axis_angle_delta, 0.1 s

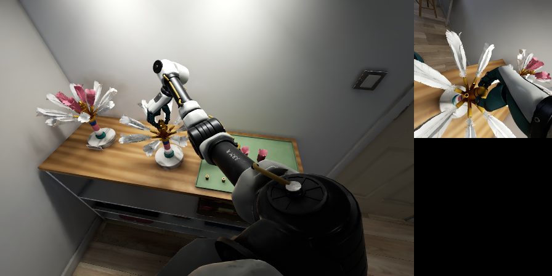R 591 -331 1052, 0 0 -100, 32 95 0, 24, tips 15 27 124, 24 66 126, 6 66 125, -10 40 66, -21 39 59. Base. Head -46 46. Camera 50 -62 1552, 48 -50 -72, -72 -70 0

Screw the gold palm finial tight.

position: 0.0 -0.1 0.0; rotation: 0.01 0.02 -1.00 4.0; gripper: 2.0; thumb: 0.0 0.3 0.0; index: 0.0 -0.1 -0.1; middle: 0.0 -0.1 0.0; ring: 0.0 0.0 0.0; little: 0.0 0.0 0.0
base: 0.0 0.0 0.0
